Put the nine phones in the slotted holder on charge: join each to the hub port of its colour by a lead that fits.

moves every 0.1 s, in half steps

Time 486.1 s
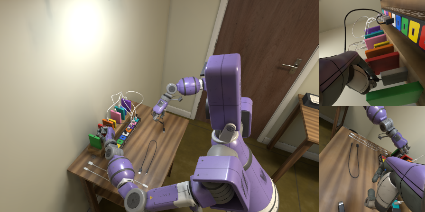C541 R519732479497600498433496426010t517530606i518565608m506543574r490540566e606669501 L432726440415530543461519410000t514457622i523443626m505447625r490457556e497702333

L495532491
L499532490
L502532491
L500532494
L499532496
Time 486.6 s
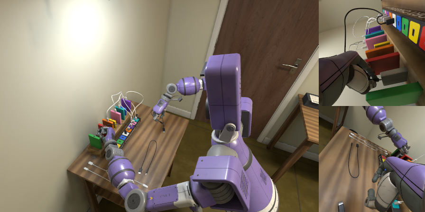C541 R519732479497600498433497426010t517530606i518565608m506543574r490540566e606669501 L432726440415530543461519410000t514457622i523443626m505447625r490457556e498702333

L498532499
L495532497
L493530496
L494530493
L498530492
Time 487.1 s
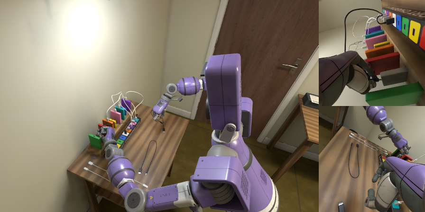C541 R519732479497600498433497426010t517530606i518565608m506543574r490540566e606669501 L432726440415530543461519410000t514457622i523443626m505447625r490457556e497702334

hold
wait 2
L495532491
L493534490
L491534490497498497500
L491536490
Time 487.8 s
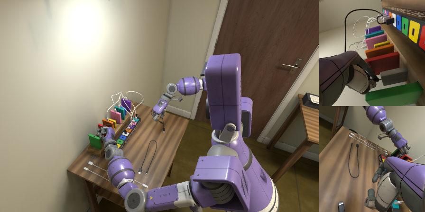C541 R519732479497600498433496426010t517530606i518565608m506543574r490540566e606669501 L432726440415530544461520410000t514457622i523443626m505447625r490457556e497702334

L492536488
L497536488
L499536490
L500536492
L496536495
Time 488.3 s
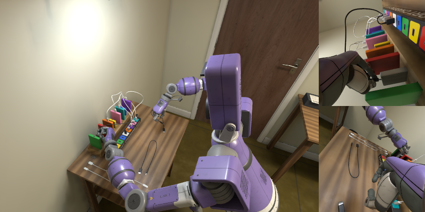C541 R519732479497600498433496426010t517530606i518565608m506543574r490540566e606669501 L432726440415530544461521410000t514456622i523442626m505447625r490457556e498703333

L495536497
L493534496
L492534494
L493534491
L495534491
